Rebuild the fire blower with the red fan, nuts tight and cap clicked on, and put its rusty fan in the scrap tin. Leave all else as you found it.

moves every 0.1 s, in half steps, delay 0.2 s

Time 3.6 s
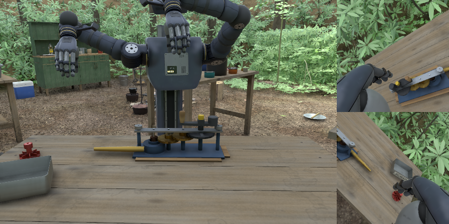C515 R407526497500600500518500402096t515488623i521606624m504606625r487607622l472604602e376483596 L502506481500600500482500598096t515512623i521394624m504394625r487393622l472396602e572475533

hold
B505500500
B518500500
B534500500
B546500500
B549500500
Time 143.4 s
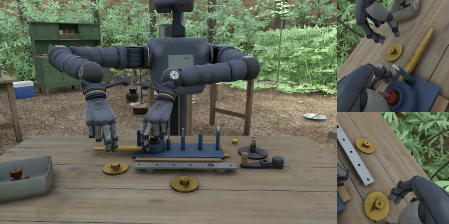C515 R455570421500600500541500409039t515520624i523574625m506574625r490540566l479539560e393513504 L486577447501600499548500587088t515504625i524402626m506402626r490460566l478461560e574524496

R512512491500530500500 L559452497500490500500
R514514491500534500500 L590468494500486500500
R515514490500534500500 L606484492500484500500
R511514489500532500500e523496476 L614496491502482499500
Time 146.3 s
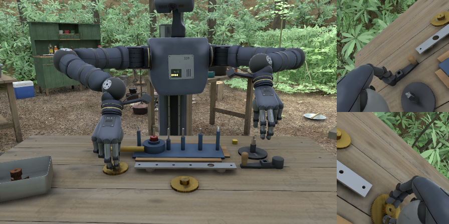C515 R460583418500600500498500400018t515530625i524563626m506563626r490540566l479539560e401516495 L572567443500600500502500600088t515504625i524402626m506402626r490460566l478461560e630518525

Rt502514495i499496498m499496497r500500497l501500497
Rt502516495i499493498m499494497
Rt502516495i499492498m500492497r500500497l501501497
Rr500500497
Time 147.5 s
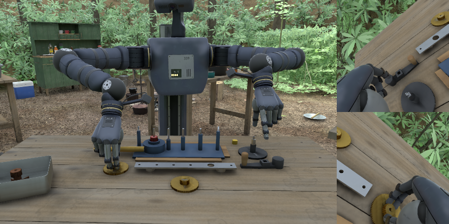C515 R460583418500600500498500400015t515532623i524563625m506562625r490541558l478541552e401516495 L572567443500600500502500600072t515512623i515394624m506456578r490460566l478461560e630518525

hold
Rr499501499
hold
Lt500497501i500502501
R500494500 Lt500486502i500515502
R500486500 Lt500485501i500517502
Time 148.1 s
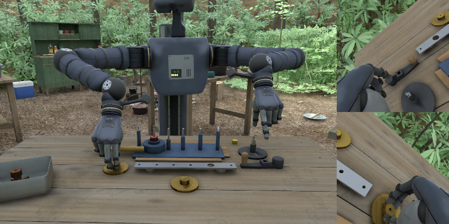C515 R460583418500600500498500400015t515532623i523563625m506562625r490542556l478542551e401516495 L572567443500600500502500600072t515512623i515394624m506456575r490460566l478461560e630518525

R506468504 L501498502t500488500i500513500
R518448513 L501498502t500491499i500510499
R536438527e504472499 Lt500488500i500511500
R556438541e509470495 Lt500486500i500513500
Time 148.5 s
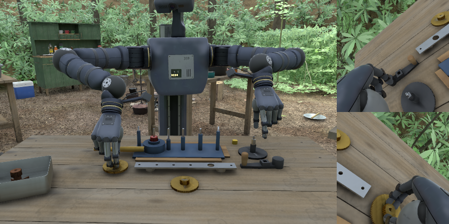C515 R460578418500600500498500400015t515532623i523563625m506562625r490542556l478542551e401514496 L572567443500600500502500600047t515496625i515412625m506456575r490460566l478461560e630518525

R570446550e520470486 Lt500488500i500511500
R577452556 Lt500492500i500505500
R580456559 Lt500499500i499503500
R583458561 Lt500498500
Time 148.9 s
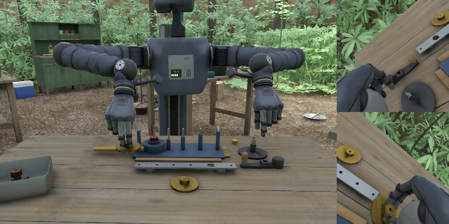C515 R473566428500600500498500400015t515532623i523563625m506562625r490542556l478542551e405508494 L572567443500600500502500600024t515481624i515427625m506456574r490460566l478461560e630518525

R582460559 Lt500498499i500504499m500500499r500500499
R580464558500502500500e551470472 Lt501492499i501509499m500500497r500500497l500500498
R566482550e548476475 Lt500498500i500502500m501500500r499500500l501500500
R545508534 Lt500495499i500504499m500500499r500500499l501500499
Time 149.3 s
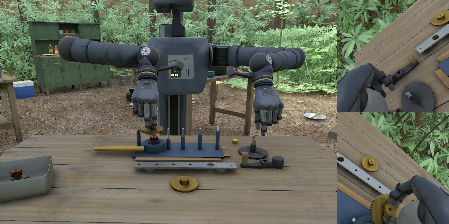C515 R490558440500600500497500400015t515532623i523563625m506562625r490542556l478542551e414503488 L572567443500600500502500600020t515478624i515430625m506457573r490460566l478461560e630518525

R524522519 Lt500503501i500496501m500500502r500500502l500500501
R509520507 Li500496501
hold
R500500500
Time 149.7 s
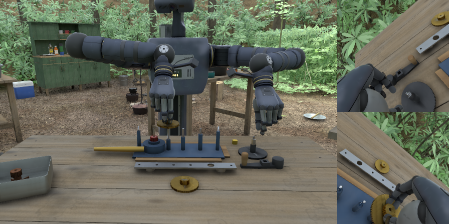C515 R498560447499600500497500400015t515532623i523563625m506562625r490542556l478542551e419503485 L572567443500600500502500600016t515475624i515431625m506457573r490460565l479461559e630518525

R500498500
hold
hold
R498500501499500498500t500515496i499491497m499493498r500501499
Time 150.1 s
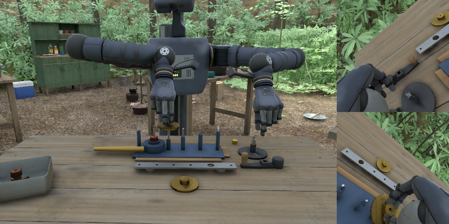C515 R498560447500600500497500400015t515532623i523563625m506562625r490542556l478542551e419503485 L572567443500600500502500600020t515477625i515429626m506457574r490460566l478461560e630518525

R497504503496500495500
R497508503496500495500
R496510501
R500510500
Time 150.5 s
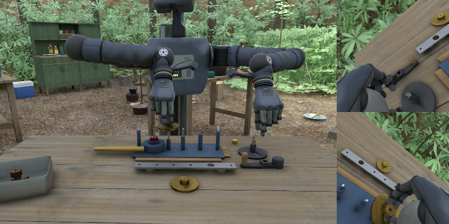C515 R498561447502600498497498400015t514532624i524563625m506562625r490543556l478542551e418504486 L572567443500600500502500600020t515477625i515429626m506457574r490460566l478461560e630518525

R503510501
R501510502
R500510500
R500510500
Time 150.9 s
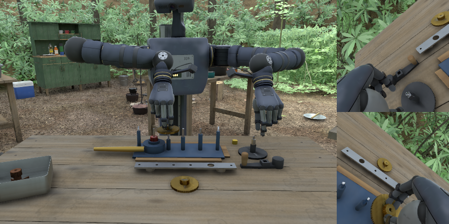C515 R498564447502600498497498400015t514532624i524563625m506562625r490543556l478542550e418506485 L572567443500600500502500600020t515477625i515429626m506457574r490460566l478461560e630518525

R500510500
R500510500
R498508501
R499508503
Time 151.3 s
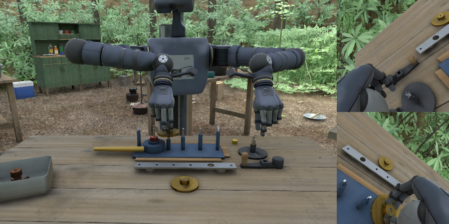C515 R498567447502600498497498400015t514532624i524563625m506562625r490543556l478542550e418507485 L572567443500600500502500600020t515477625i515429626m506457574r490460566l478461560e630518525

R499510503
R500512500
R500512500
R500510500
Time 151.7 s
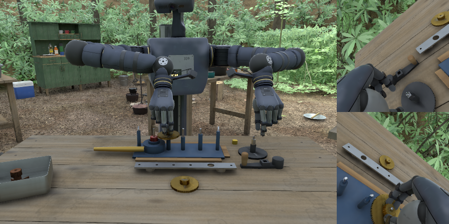C515 R498569447502600498497498400015t514532624i524563625m506562625r490543556l478542550e418508485 L572567443500600500502500600020t515477625i515429626m506457574r490460566l478461560e630518525

R500508500t502515495m500493496
R500508500t501509497i499495498m500496498
R498506501t500502500i500499500m500499500
Rt500499500i500501500m500501500e496496501
